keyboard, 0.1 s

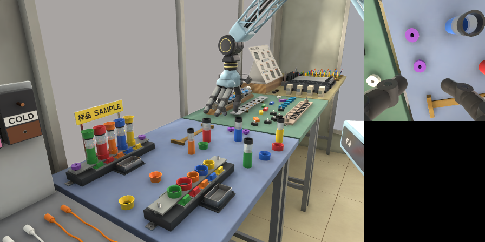R 205 315 1118, 0 100 0, -76 0 -65, 50, tips 0 -38 176, 30 122 159, 0 35 178, -30 125 157. Base. Camera 426, -1 31 95, 100 4 0

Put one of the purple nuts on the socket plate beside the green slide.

> d1 f14 w3 x1
